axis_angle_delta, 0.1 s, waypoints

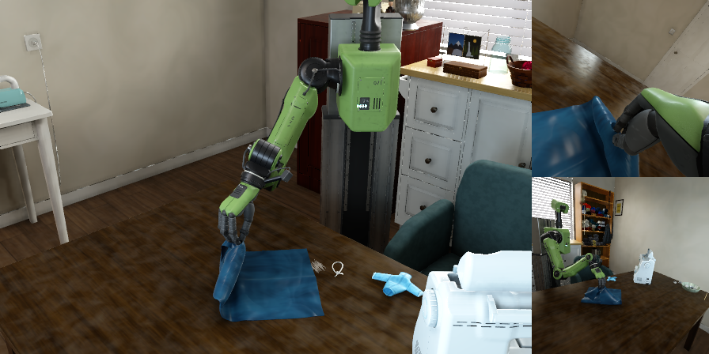R 591 -366 128, 12 0 -99, 70 -71 8, 0, tips 16 43 123, 21 57 125, 4 55 124, -12 52 122. Camera 1775 -226 857, -90 -5 -42, -5 100 -2

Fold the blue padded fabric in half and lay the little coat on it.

position: -0.3 3.1 -1.1; rotation: 0.39 -0.24 0.89 3.9; thumb: 0.0 0.5 -0.2; index: 0.0 -0.6 -0.2; middle: 0.0 -0.1 -0.1; ring: 0.0 0.1 0.0
